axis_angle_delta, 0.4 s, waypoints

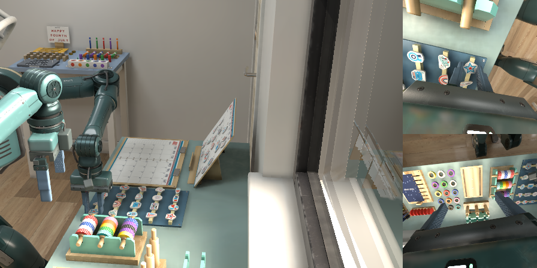R 316 -284 295, 0 0 -100, 0 100 0, 110. L 328 41 13, 0 0 -100, -99 13 0, 30. Base. Camera 576 -1168 795, 5 91 -41, 100 -5 2

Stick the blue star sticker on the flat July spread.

right position: 0.0 0.0 0.0
left position: 7.9 12.9 2.6; rotation: -0.47 -0.79 0.40 0.1; gripper: 2.7
base: 0.0 0.0 0.0
